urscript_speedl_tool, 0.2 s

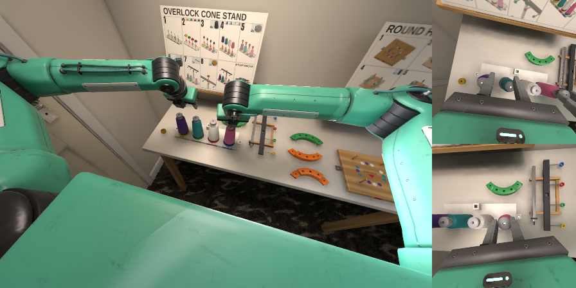R 65 429 422, 5 89 46, 100 0 -10, 28. L -110 398 489, 14 87 47, 96 -1 -27, 42. Base. Camera 586, 0 81 58, 100 0 0

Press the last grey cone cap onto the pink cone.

speedl(in_tool([-0.014, 0.001, 0.020, 0.00, 0.00, 0.00]), a=5) # right
rq_move(255) # right
speedl(in_tool([0.000, 0.000, 0.000, 0.00, 0.00, 0.00]), a=5) # left
rq_move(158) # left
set_base([0.000, 0.000, 0.00])
